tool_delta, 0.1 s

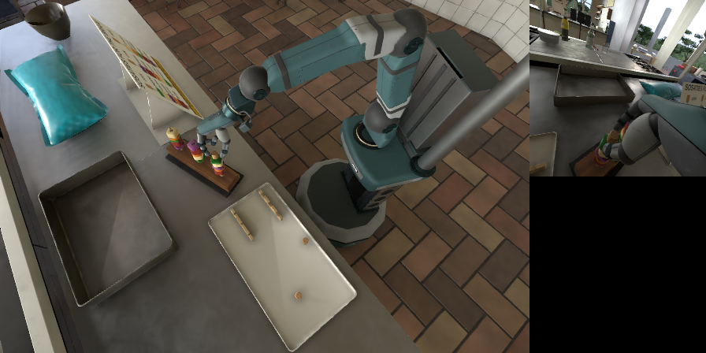R -150 632 386, -4 94 -34, -99 0 13, 15, tips 15 26 124, 15 69 126, 7 43 73. Camera 810, -1 90 44, 100 1 0

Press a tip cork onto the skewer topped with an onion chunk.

R504498488500500500499t500499500i500500500m500500501
